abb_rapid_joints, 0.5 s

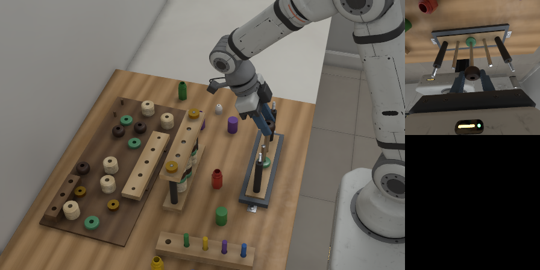R joints 18 20 120 -9 68 -13, 371 -137 170, -48 0 -88, 1 -100 -1, 36. Torso joints 509. Base. Camera 274 777 1082, 19 -66 -72, -96 -27 -1
MoveAbsJ [18.2,19.8,119.6,-9.2,68.4,-13.3], vmax, fine, tool0;
g_MoveTo 35.7;
Set_torso [508.6];
Set_base [0.0,0.0,0.0];

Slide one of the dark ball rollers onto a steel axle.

MoveAbsJ [18.1,21.3,120.2,-9.3,66.4,-12.8], vmax, fine, tool0;
g_MoveTo 25.7;
